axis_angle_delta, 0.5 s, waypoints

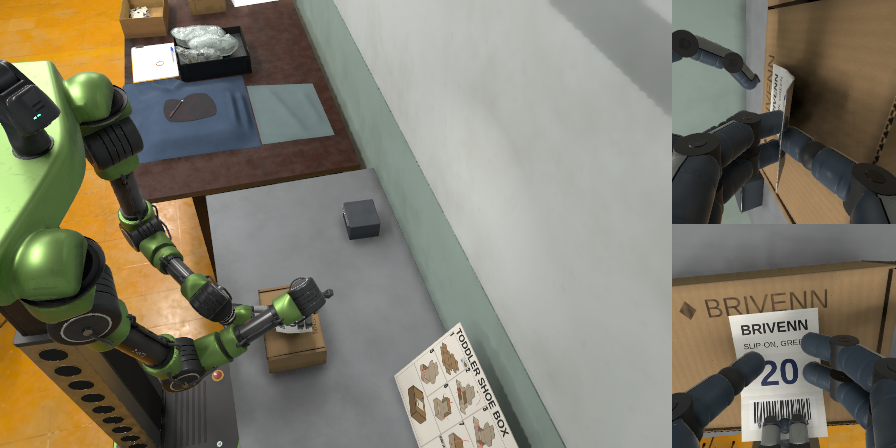R 491 -29 137, -3 1 -100, 3 -100 -1, 25, tips 0 -22 145, 12 20 146, -12 20 146. L 415 -26 126, 89 4 -46, -46 -2 -89, 0, tips 0 5 143, 12 -6 146, -12 -6 146. Base. Camera 430 -758 1444, 13 62 -77, 98 -17 3

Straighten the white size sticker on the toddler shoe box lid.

right position: 0.2 0.6 -2.5; rotation: -0.69 0.68 -0.25 0.8; gripper: 2.5; thumb: 0.0 0.0 0.0; index: 0.0 0.0 0.0; middle: 0.0 0.0 0.0
left position: 0.0 -0.1 -1.1; rotation: -0.03 1.00 0.00 16.2; thumb: 0.0 -2.3 -1.4; index: 0.0 2.4 -1.4; middle: 0.0 2.4 -1.4
base: 0.0 0.0 0.0
